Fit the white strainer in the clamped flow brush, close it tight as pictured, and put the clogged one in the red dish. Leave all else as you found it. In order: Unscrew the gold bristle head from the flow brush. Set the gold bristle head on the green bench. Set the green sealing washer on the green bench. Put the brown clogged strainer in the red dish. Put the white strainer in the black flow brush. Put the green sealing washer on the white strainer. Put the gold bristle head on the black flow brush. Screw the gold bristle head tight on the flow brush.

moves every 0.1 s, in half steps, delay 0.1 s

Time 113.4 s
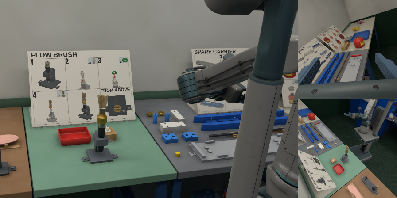C523 R576592513573513567562528427110e585543418

hold
B505500500
B518500500
B534500500
B544500500
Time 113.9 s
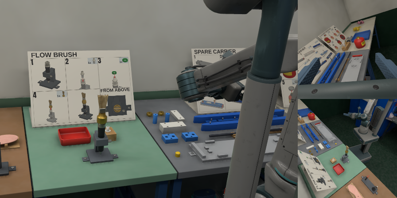C523 R575592517573513567562528427110e585543421

B545500500
B537500500
B522500500
hold
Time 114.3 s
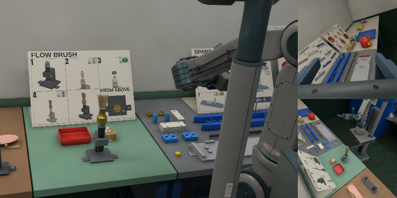C523 R573593536573513567562528427110e583543439

hold
hold
hold
hold
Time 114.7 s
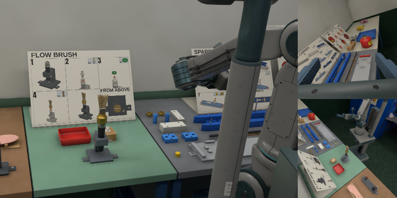C523 R573592536573513567562528427110e583543441

hold
hold
hold
R480504502506504511500
R458508504513508526500
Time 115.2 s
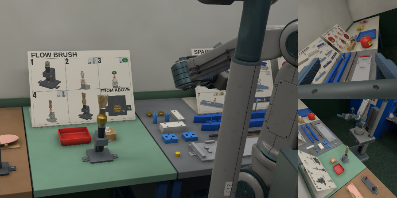C523 R573592536573513567562528427110e583543441

R439510509517512540500
R430512509523518549500
R424516508529524558500
R422518508529528562500
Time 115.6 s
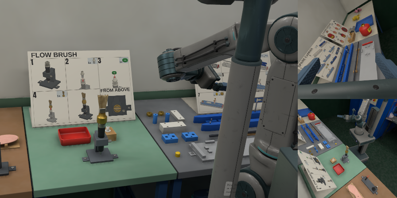C523 R559595537574527562540556427110e575543451

R424516508529532562500
R428516507531536559476
R430516507531538557500
R432516504528540556500
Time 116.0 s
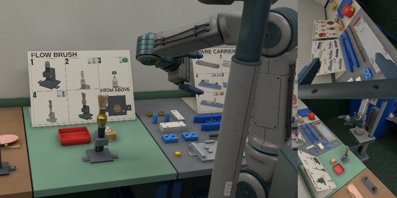C523 R545598538571546553497578437108e569544458

R436516504528544556500
R436518506528546554500
R436518506526548552500
R436516504523550551500
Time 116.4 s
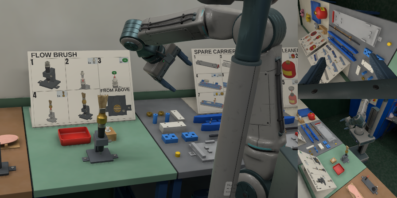C523 R530601540564564543447577464086e562545465

R436516506523554549500
R436518506521556547500
R436520504518558545500
R434520504516560544500
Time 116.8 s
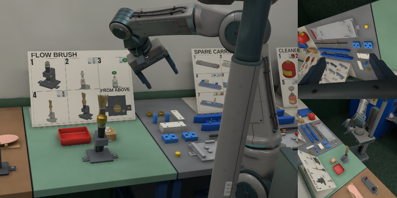C523 R515605541550581530414550508086e555549474

R434520504513562540500
R434522506513564538500
R432524504511564539500
R430526505509566537500
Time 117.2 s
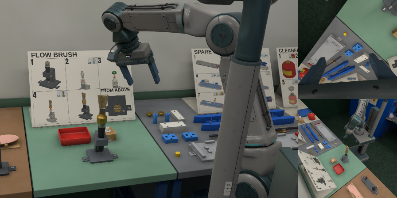C523 R500610542535592519418520553086e549552480

R428530505504568534500
R426536505502568532500
R424542506500568533500
R424550506497568531500
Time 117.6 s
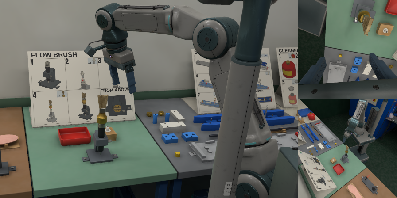C523 R486615543519598509446503584086e543556484

R432562506494562525500
R444570504493550519500
R464562502496530513500
R484550501
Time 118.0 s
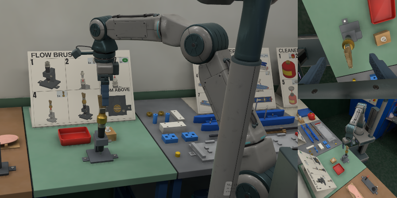C523 R471628544502600500488500599086e537561489

R496528501
R500510500
hold
hold
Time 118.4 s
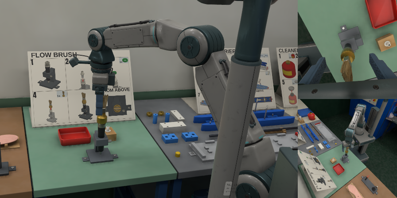C523 R469635544500600500493500600086e536563490

R508512501502498502500
R513524502
R512526500502498502500
R506522501502498502500
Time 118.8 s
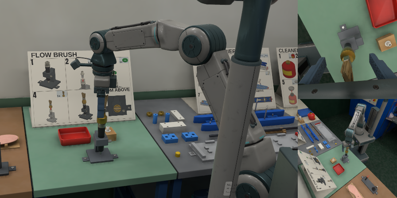C523 R470637544499600501492499600086e537562490

R502514500
hold
hold
R500498500500500500460
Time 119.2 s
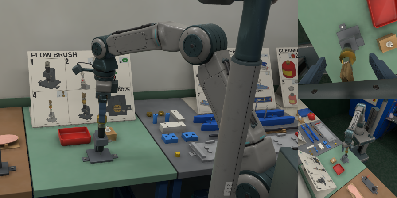C523 R471641544498600502491498600086e537562490

R500498500500500500460
R500500500500500500460
R502500500500500500460
R502500500500500500460
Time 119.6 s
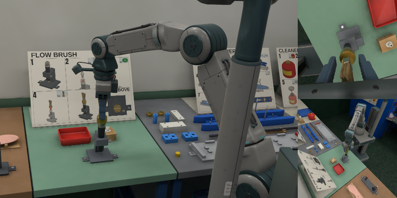C523 R471641544498600502491498600044e537562490

R502500500500500500490
R502500500500500500490
R502500500500500500490
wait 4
R502500500500476500500
R502500500500446500500
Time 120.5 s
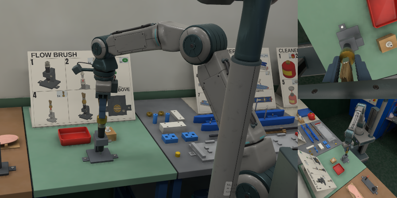C523 R471641544498600502491498600028e537562490

R502500500500416500500
R502500500500394500500
R502500500500384500500
R502500500500382500500
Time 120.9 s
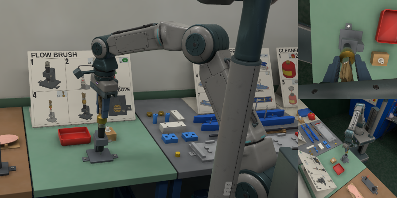C523 R471641544498600502439497579028e539562492

R502500500500380500500
R502500500502380500500e519506525
R502498500502380500500
R502498500500382500500
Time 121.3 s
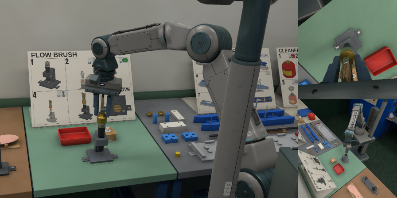C523 R471641544498600502400498503028e543563497

R504498499500382500500
R504498499500382500500
R504498499502382500500
R504498499502382500500
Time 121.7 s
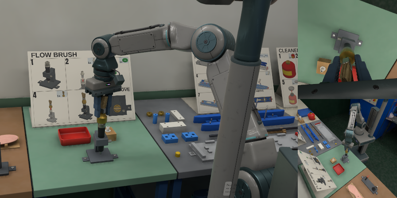C523 R471641544498600502434500425028e546564501

R504498499502382500500
R504498499502382498500e518516529
R504498499502382498500
R504498499502382500500
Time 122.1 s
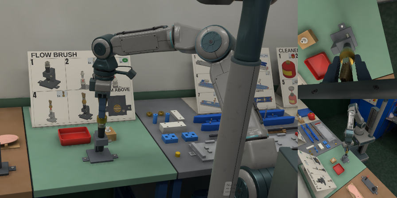C523 R471641544498600502516502401028e550567507

R504498499502382500500
R504498499502382500500
R504498499502382500500
R504498501500384500500e518524531
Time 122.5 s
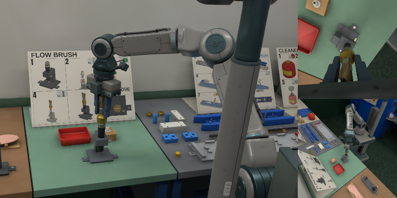C523 R471641544499600502586502449028e553571512

R504498501500386500500
R504498501500394502500
R504498501500412502500
R504498499500434500500
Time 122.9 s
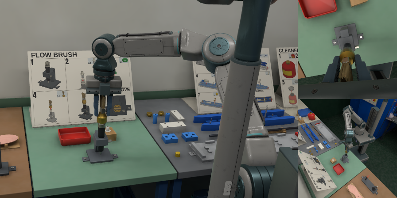C523 R471641544499600502595501530028e555575518

R504498499500464500500
hold
hold
R502498500500500500500
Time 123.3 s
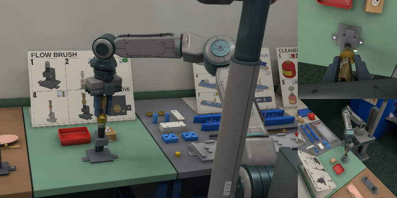C523 R471641544498600502581500558028e556577520

hold
hold
hold
R502500500500500500500
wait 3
R502500500500502500516
hold
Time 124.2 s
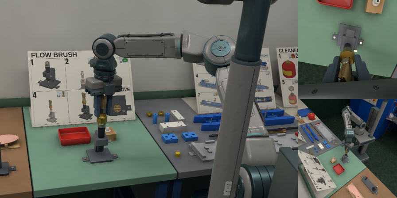C523 R471641544498600502581500559028e556577520

hold
R500498500500516500500
R500498500500540500500
R502498500500568500500
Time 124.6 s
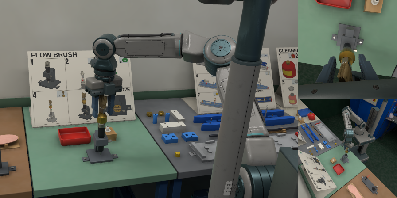C523 R471640544498600502584501555044e556577520

R502500500498594500500
R500500500498610500500
R500500500500614500500
R500498500500614500500e487482476
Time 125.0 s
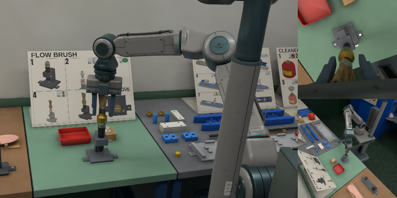C523 R471640544498600502600502493044e554572515

R500498500498614500500
R500500500498614500500
R500500500498614498500
R500500498500614500500
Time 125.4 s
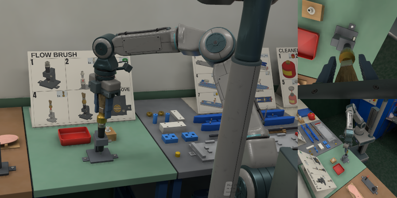C523 R471640544498600502561503421044e552569509

R500500500500614500500
R500498500498614500500
R500500500498614500500
R500500500500614500500e487492482
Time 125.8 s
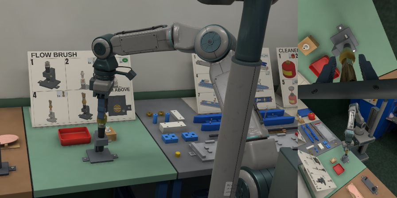C523 R471640544498600502480501402044e548565504

R500500500500614500500
R500500500498614500500
R500500500498614500500
R500500500500614500500
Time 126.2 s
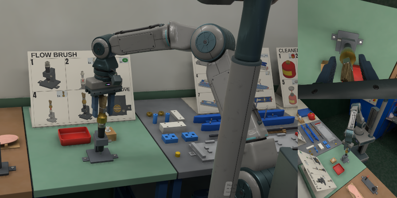C523 R471640544498600502408499460044e544563498

R502500500500614500500
R502500500500614500500
R500498500498614500500
R500500500498614500500
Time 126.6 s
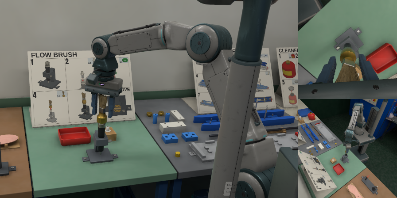C523 R471640544498600502406498533044e541562494

R500500500500614500500
R500500500500614500500e489498486
R500500500500614500500
R502500502500606500500
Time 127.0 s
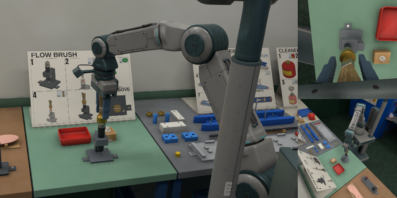C523 R471640544498600502463498593044e538562491

R500500498500592500500
R500500498500570500500
R500500500500550500460
R500498502500528500460
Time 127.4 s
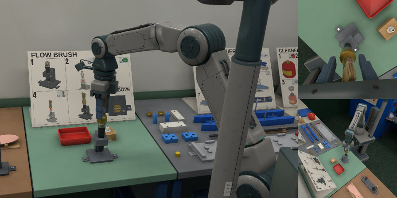C523 R471640544499600502530499595044e535562488

R500498500500510500460
hold
hold
hold
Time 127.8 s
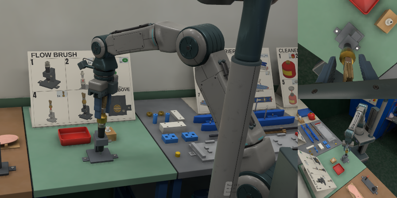C523 R471640544499600502542499591044e535562487

R500500500500500500472
hold
hold
R500500500500486500500
R500500500500462500500
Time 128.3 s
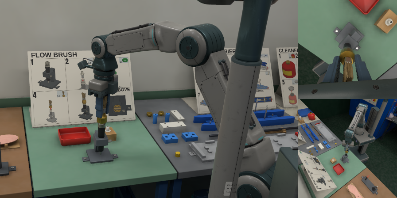C523 R471640544499600502541499591028e535562487

R500500500500432500500
R500500500500404500500
R502500500500388500500
R502500500500384500500
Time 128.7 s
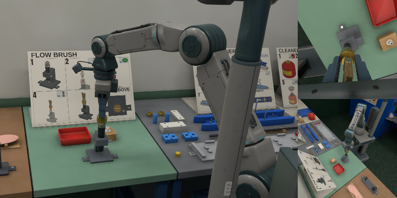C523 R471640544499600502485498599028e537562489

R502500498500384500500
R502500498500384500500
R502500498500384502500e520502523
R502500498500384502500
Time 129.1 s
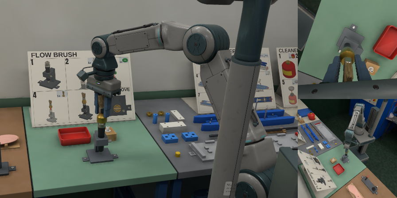C523 R471640544499600502415498553028e540562493

R502500498500384500500
R502500498500386500500
R502500498500386500500
R502500498500384500500
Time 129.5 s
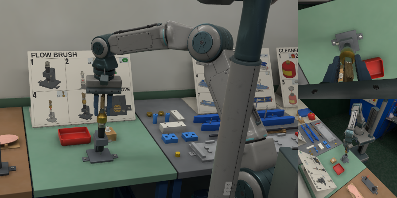C523 R471640544498600502405499470028e543563497

R504500497500384500500
R504500497500384500500
R504500499502384500500e519510527
R504500499502384500500
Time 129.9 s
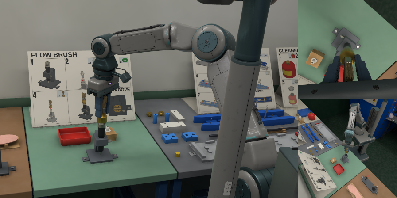C523 R471640544498600502461501408028e546565502

R504498499500384500500
R504498499502384500500
R504498499502386500500
R504498499502392500500
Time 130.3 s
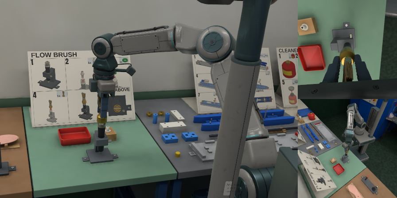C523 R471640544498600502545502411028e550567507

R504498499502406500500
R504498499502426500500
R504498499502454500500e509510515
R504498499500480500500
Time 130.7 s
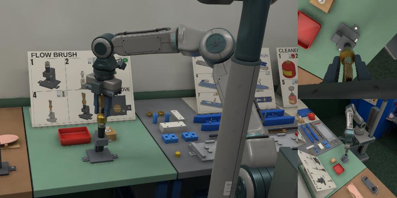C523 R471640544498600502589502454028e552570512

hold
hold
R502498500500500500500
hold
hold
hold
R502500500500500500500
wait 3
R502500500500500500516
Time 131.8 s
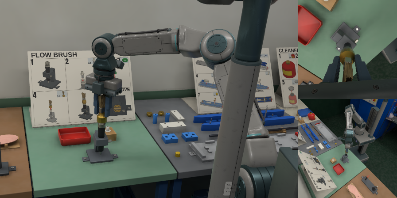C523 R471640544498600502591502460028e553571513

hold
hold
hold
R500500500500502500500
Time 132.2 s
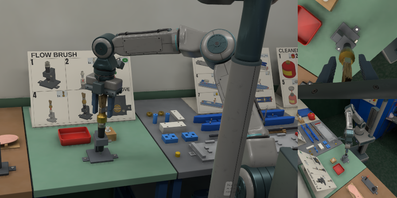C523 R471640544498600502591502460044e553571513

R500498500500520500500
R502498500500544500500
R502500500500572500500
R502500500500598500500
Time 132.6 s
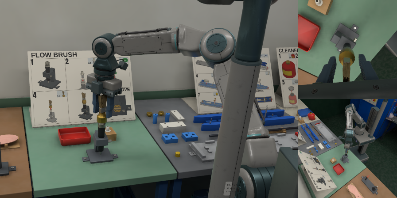C523 R471640544498600502580502440044e553570512

R500500500498612500500
R498498500498614500500
R500500500500614500500
R500500500500616500500e488490480
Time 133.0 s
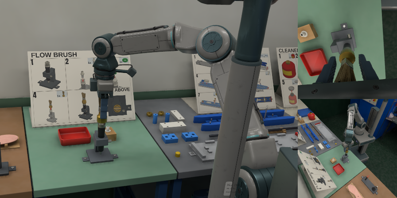C523 R471640544498600502500502400044e549566505

R500500500498616500500
R500500502498616500500
R500500498500614500500
R500498498500614500500
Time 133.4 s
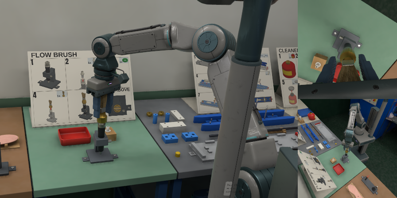C523 R471640544498600502431500427044e546565502

R500498500498616500500
R500500500498616500500
R500500500500616500500
R502500500500614500500
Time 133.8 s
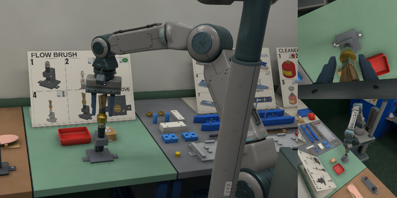C523 R471640544498600502400498505044e543563497

R502500500500604500500
R500500500500590500500e492498491
R500500500500570500500
R502500502500548500460
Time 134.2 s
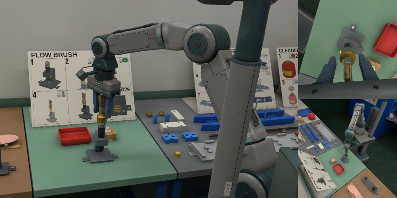C523 R471640544498600502429497570044e540562493

R500500500500526500460
R500500498498510500490
R500500498500502500490
R500500498500498500490
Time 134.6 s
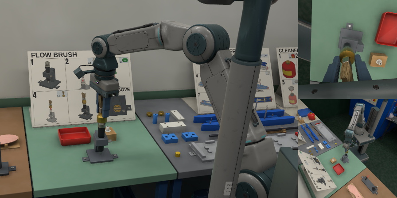C523 R471640545498600502443498582028e539562492

R500500498500482500500
R500500498500458500500
R500500498500428500500
R502500498500402500500
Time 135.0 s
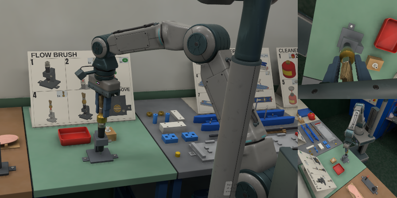C523 R471640545498600502427497568028e540562493

R502500498500388500500
R502500498500384500500
R502500498500382500500
R504500497500382500500
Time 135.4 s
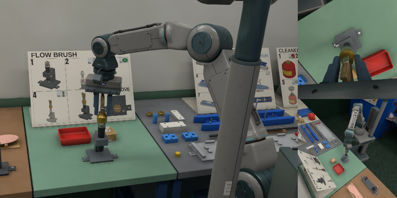C523 R471640545498600502402498482028e543563497

R504500497500382500500
R504498497500382498500
R504498497500382498500
R504498497502382500500e519512527
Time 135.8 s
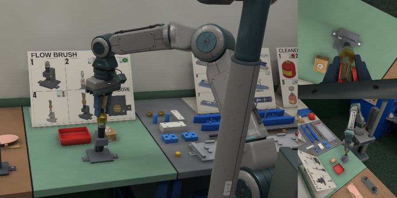C523 R470640544498600502441500419028e546564501

R506498497502384500500
R506498499502384500500
R506498499502382498500
R506498499502382498500
